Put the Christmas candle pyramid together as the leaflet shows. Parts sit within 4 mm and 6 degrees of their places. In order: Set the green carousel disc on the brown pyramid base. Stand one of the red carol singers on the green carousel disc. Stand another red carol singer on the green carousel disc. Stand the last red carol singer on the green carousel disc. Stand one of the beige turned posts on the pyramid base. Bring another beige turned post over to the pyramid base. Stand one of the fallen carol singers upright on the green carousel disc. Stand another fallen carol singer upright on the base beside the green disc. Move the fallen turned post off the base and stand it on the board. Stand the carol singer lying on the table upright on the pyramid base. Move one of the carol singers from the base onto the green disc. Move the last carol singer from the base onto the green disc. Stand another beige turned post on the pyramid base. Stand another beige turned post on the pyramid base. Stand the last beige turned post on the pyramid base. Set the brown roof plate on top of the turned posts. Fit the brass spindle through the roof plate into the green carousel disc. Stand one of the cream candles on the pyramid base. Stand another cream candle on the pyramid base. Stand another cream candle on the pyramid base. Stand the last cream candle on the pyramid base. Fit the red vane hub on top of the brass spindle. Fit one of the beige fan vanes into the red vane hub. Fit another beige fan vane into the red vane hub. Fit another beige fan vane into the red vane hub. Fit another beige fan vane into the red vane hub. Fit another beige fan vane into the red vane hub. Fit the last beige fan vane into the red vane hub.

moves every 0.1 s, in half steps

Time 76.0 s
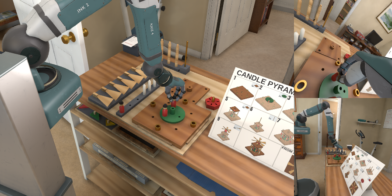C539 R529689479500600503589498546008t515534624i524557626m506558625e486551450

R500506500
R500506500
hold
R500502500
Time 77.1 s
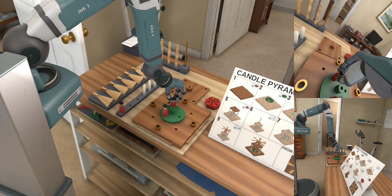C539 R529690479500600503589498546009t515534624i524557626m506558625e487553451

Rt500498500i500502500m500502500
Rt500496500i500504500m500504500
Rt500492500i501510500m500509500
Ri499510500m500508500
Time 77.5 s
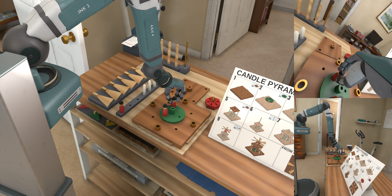C539 R529690479500600503589498546021t515528624i525564626m506564625e487553451

Rt500496500i499507500
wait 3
Ri500499500
hold
hold
R500488500
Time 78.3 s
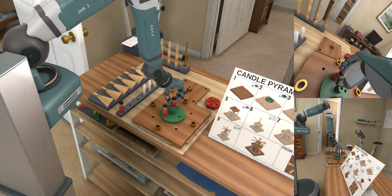C539 R529690479500600503589498546027t515526624i524567626m506568625e487553451

R500476500
R500464500
R496456499
R476446502500498500500
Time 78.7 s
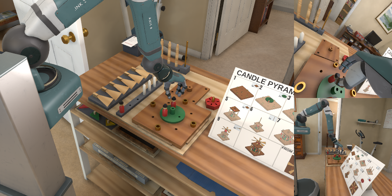C539 R528682479500600503589498546027t515526624i524567626m506568625e484547449

R451446503500494500500
R419456504500488497500
R398472503499484499500
R387488503499482499500
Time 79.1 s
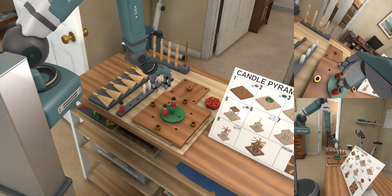C539 R511674479501600503584497554027t515526624i524567626m506568625e476537449

R384500503499480499500
R384512503499478499500
R387522503500478500500
R388534502500476500500
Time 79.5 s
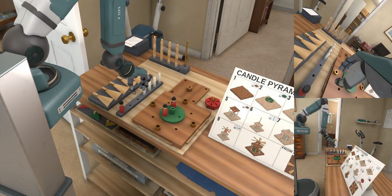C539 R488677479502600503575496566027t515526624i524567626m506568625e470536456

R395544500500476500500
R415552500500480500500
R439558500499486501500
R466556501499492501500
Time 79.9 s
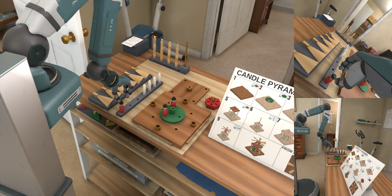C539 R472688479502600502566497575027t515526624i524567626m506568625e470549469

R487550502
R497538503
R499526501
R500514500
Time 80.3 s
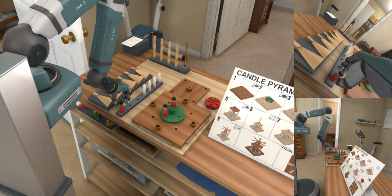C539 R472695479502600502565497576027t515526624i524567626m506568625e472558473

R500506500
R500502500
hold
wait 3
Rt500505500i500494500m500496500
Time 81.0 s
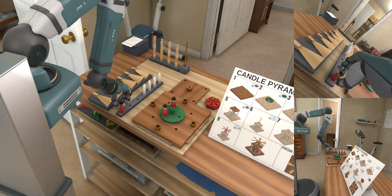C539 R472696479502600502565497576027t515526624i524567626m506568625e472559473

hold
Rt500505500i500494500m500496500
Rt500504500i500494500m500495500
Rt500504500i500494500
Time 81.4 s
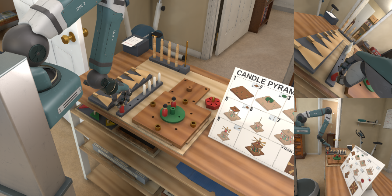C539 R472695479502600502565497576014t515532624i524559626m506562625e472559473

Rt500504500i500494499m500495500
Rt500499500i500497499m500495500
Rt500499500i500499499m500495500
Rm500495500
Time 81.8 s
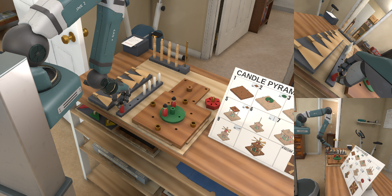C539 R472695479502600502565497576011t515531625i524557625m506557625e472559473

Rt501503499i500499500m500500499
Rt501508498i499497499m500499499
Rt501511497i499496499m500498498
Rt500508498
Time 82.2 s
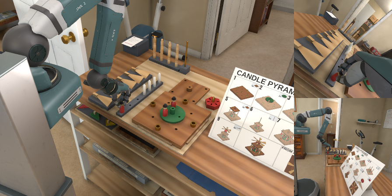C539 R472696479502600502565497576009t515533624i524557625m507557625e472559473

Rt500505499i499497499
hold
hold
R500476500m500498499
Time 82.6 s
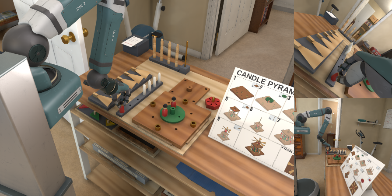C539 R472695479502600502565497576009t515532624i524557625m507557625e472559473

R503452500
R521436498500506500500
R545434496500512500500
R575438494500520500500
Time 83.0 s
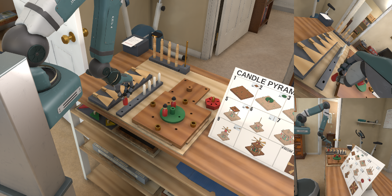C539 R478682479502600502569497572009t515532624i524557625m507557625e470546466

R593448492500524500500
R604458488500524500500
R609468487500524500500
R611476484500522500500
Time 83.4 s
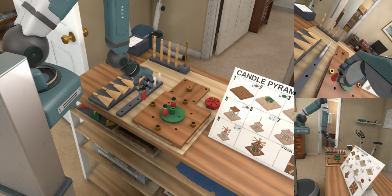C539 R499674477502600502581497559009t515532624i524557625m507557625e472535453

R613482483500522500500t501507498
R613492477501522499500t501508498i500496499m499497499
R610504471501522499500
R601522460500520500500
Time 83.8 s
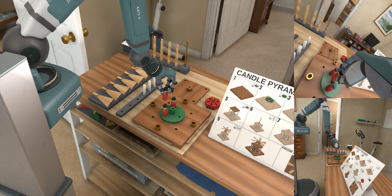C539 R521674472502600503589497546008t515533624i524556626m506557625e477536445

R589538452500520500500
R567552456500516500500t500507498
R544558465501512499500
R522546480
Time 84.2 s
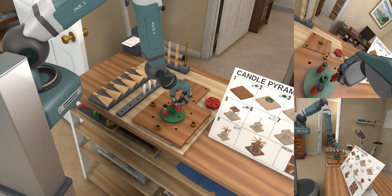C539 R534684465502600503593497536008t515533624i524556625m506557625e487546441

R508530491
R500514497t500504499i499497499m500498499
R499506499
R500502500
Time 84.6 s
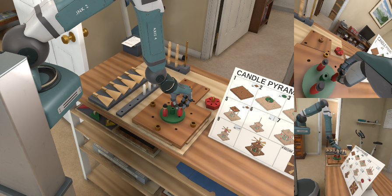C539 R534687464503600503593497536009t514533624i524556625m506557625e489549442

hold
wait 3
R500504500
R500506500
R500508500
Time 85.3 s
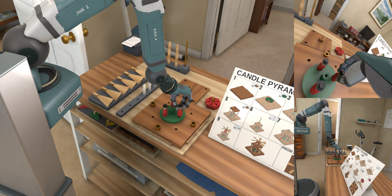C539 R534688464503600503593497536009t514533624i524556625m506557625e490550442

R500506500
R499506501
R499504501
hold
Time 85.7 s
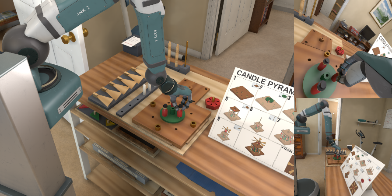C539 R534689464503600503593497536009t514533624i524556625m506557625e490551442

hold
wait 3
R500502500
R500506500
R500506500
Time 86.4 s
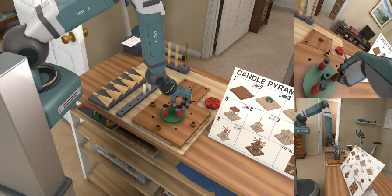C539 R534690464503600503593497536009t514533624i524556625m506557625e490552442

R501506499
hold
R500502500
hold
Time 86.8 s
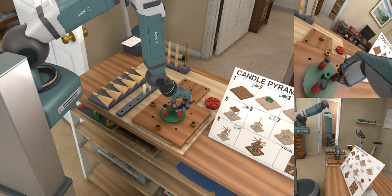C539 R534691464503600503593497536009t514533624i524556625m506557625e491553442

hold
hold
hold
hold
Rt500502500i499498500m500499500
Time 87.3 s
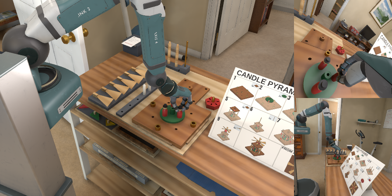C539 R534691464503600503593497536009t514533624i524556625m506557625e491553442

Rt499500500i500499500m500499500
Rt500498500i500502500m500502500
Rt500496500i500505500m500505500
Rt501492500i500508499m500511500
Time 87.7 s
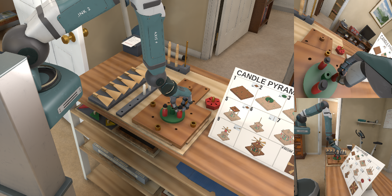C539 R534691464503600503593497536013t514531625i524558626m506559625e491553442

Ri500511500m500509500
Rt501497500i500508500
Ri500504500
hold
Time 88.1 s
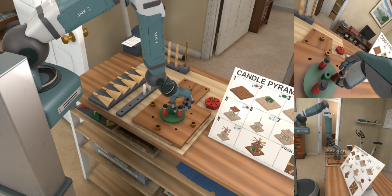C539 R534691464503600503593497536028t515525625i524568625m506568625e491553442

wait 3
R500490500
R500476500
R500462500
R497454503499498501500
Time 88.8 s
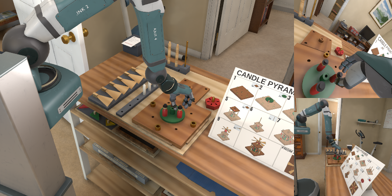C539 R534686464503600503593496536028t515525625i524568625m506568625e489549442

R498444526500494500500
R496438554500488500500
R493444584500482497500
R490456604500478497500
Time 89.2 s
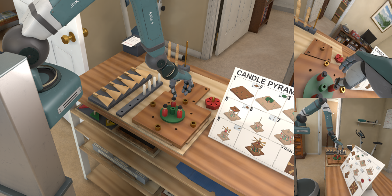C539 R533675474503600503590496543028t515525625i524568625m506568625e482540444

R491466615501478499500
R489472619501478499500
R488474621503478497500
R485476621503478497500
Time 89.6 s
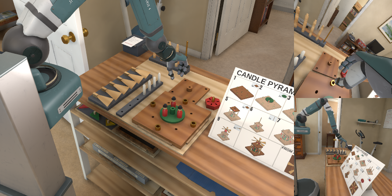C539 R532668497504600504582494557028t515525625i524568625m506568625e476539453

R485478621503480497500
R485480621503480497500
R485482621503482497500
R485482621501482499500
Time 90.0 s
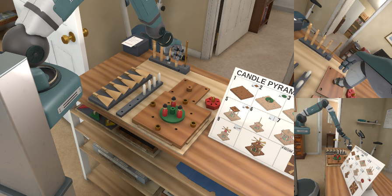C539 R529664522505600506573492568028t515525625i524568625m506568625e471542461

R484484619501482499500
R484486619503484497500
R484490619503484497500
R485494621503486497500
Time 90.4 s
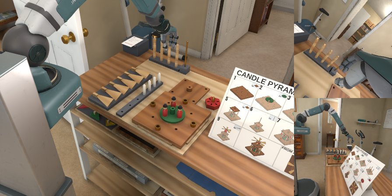C539 R526661546506600507564491576028t515525625i524568625m506568625e468549470

R485498621504486498500
R484502619506486497500
R482508618504486496500
R484516614504488496500
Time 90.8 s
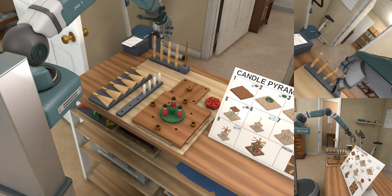C539 R523662571507599509556488582028t515525625i524568625m506568625e466563480

R489532597504492498500
R491548571504494498500
R494560538
R498564514
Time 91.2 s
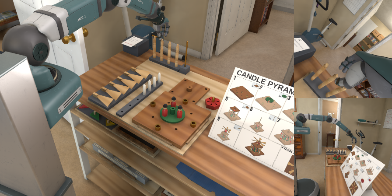C539 R521670586507599511551487585028t515525625i524568625m506568625e464584486

R501556501
R501542499
R501524499
R500510500
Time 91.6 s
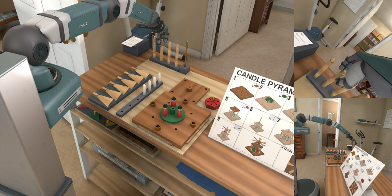C539 R521679586507599512552486585028t515525625i524568625m506568625e464593486

hold
hold
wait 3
Rt500506500i500496500m500495500
hold
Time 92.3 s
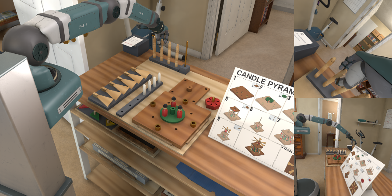C539 R521680587507599512552486585026t515526625i524567625m506567625e464594486

Rt500506500i500496500m500495500
Rt500505500i500495500m500495500
Rt500505500m500495500
Rt500505500i500495500m500495500
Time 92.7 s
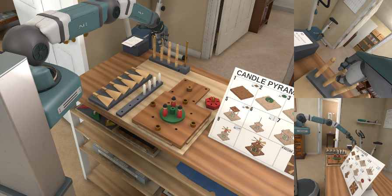C539 R521680587507599512552486585012t515533625i524561625m506561625e464594486

Rt500505500i500495500m500495500
Rt500502500i499499500m500499500
Rt500507497i499498499m500498498
Rt501513495i498496498m500496497
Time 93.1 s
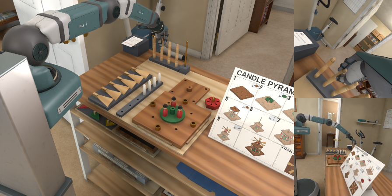C539 R521680586507599512552486585010t515535625i524560626m506559626e464594486

Rt501515494i499493497m500493496
Rm500493497
hold
Rt501513496
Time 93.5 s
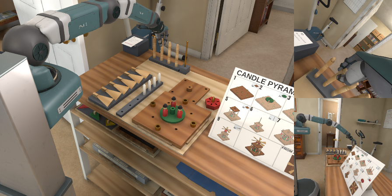C539 R521680586507599512552486585007t516537624i524559625m506559625e464594486

hold
hold
R500488500
R500476500
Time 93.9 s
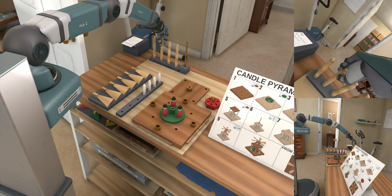C539 R521678587507599512552486585007t516537624i524559625m506559625e464593486

R500462500
R500454494
R504446476500502500500
R511442450500504500500
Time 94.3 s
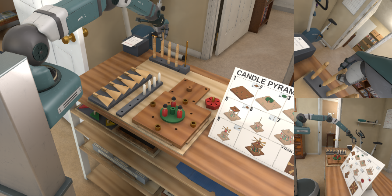C539 R522669584508599512552485584007t516537624i524559625m506558625e465582485

R519450422500508500500
R523466400500512500500
R524478390499514501500
R525484389499514501500
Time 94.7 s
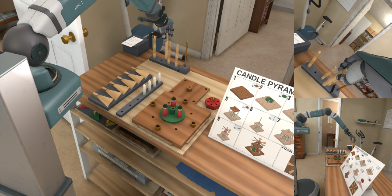C539 R526662563509599512559485579007t516537624i524559625m506558625e467560478

R526488387499514501500
R528492386500514500500
R528494386500516500500
R528496386499516501500
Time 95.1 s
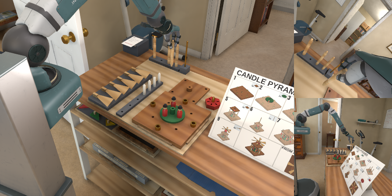C539 R531660540510599512567485572007t516537624i524559625m506558625e469548468

R529496387499516501500
R531498386499516499500
R529502385500518500500
R529504385500520500500
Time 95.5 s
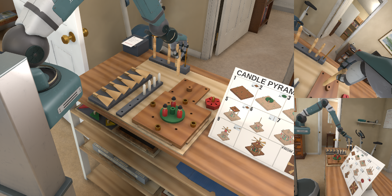C539 R537660517511599511576484563007t516537624i524559625m506558625e472541459

R528504386500520500500
R528508386500520500500
R528510386500520500500
R528514386499520501500
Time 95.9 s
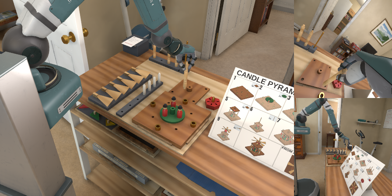C539 R542661494513599509584484552007t516537624i524559625m506558625e476537450

R528520386497520500500
R526526390499520499500
R521540410500518500500
R515548437500514500500
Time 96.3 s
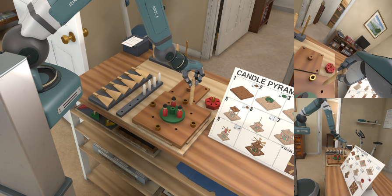C539 R546668475514599507590484540007t516537624i524559625m506558625e482539442

R509542464
R504528484
R501514496
hold
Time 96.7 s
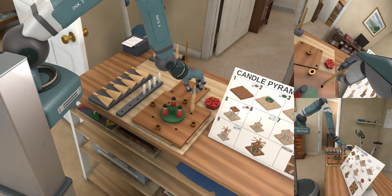C539 R547673472514599507591484538007t516537624i524559625m506558625e486543441

R500502500
hold
hold
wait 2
R501502501497498503500
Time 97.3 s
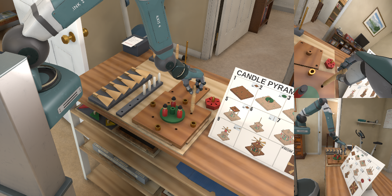C539 R547673472514599506591484538007t516537624i524559625m506558625e486544441

R501504501495498506500
R501506501
R501508501
R500510500
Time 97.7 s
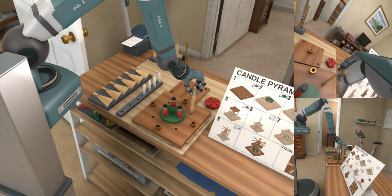C539 R548675472512599505591487540007t516537624i524559625m506558625e486544441

R500512500
R500516500
R500518500
R500514500
